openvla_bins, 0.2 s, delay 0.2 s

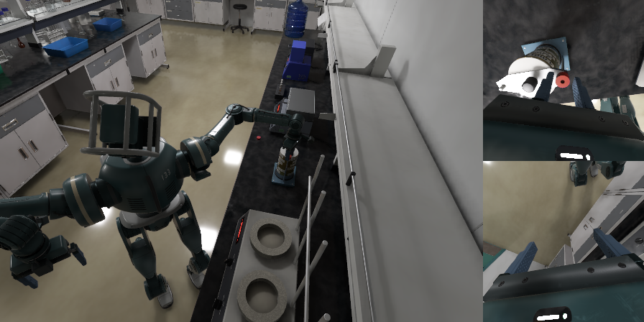R -512 311 701, -4 73 69, 84 -34 41, 110. L 247 -27 1290, -3 73 69, -58 54 -61, 37. Base. Camera 1070, 4 -73 -69

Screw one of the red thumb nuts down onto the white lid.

128 128 128 128 128 128 255 128 128 128 128 128 128 1 128 128 128
